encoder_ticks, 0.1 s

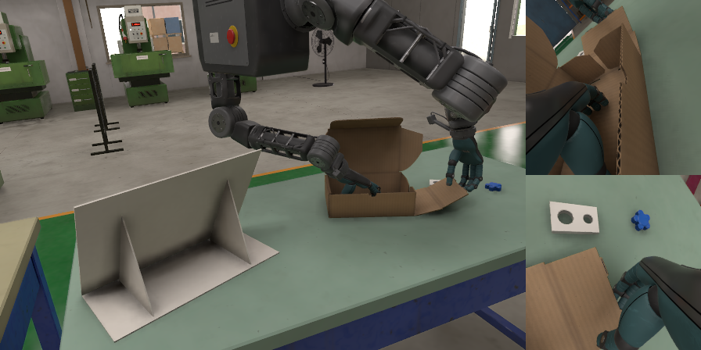R joints 36 47 -61 90 44 -79 44, 464 -298 73, -52 -11 -85, 85 -14 -51, 42, tips 15 19 125, 21 77 126, 4 75 126, -13 74 122. L joints -8 -1 -68 88 -43 -68 62, 240 -135 6, 4 7 -100, -97 24 -2, 96, tips 16 25 115, 21 -119 116, 5 -120 117, -13 -120 114. Torso joints 506. Base. Camera -525 -903 521, 47 81 -35, 85 -52 -7
2456,2581,1352,3073,2548,1154,2547,42,15,19,125,21,77,126,4,75,126,-13,74,122,1962,2040,1273,3046,1562,1271,2750,96,16,25,115,21,-119,116,5,-120,117,-13,-120,114,506,0,0,2048

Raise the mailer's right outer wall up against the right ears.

2428,2646,1404,3106,2707,1218,2409,71,15,6,124,20,97,123,4,87,125,-13,86,122,1964,2036,1281,3023,1595,1277,2736,96,19,21,117,21,-119,116,9,-106,122,-13,-120,114,505,0,0,2048
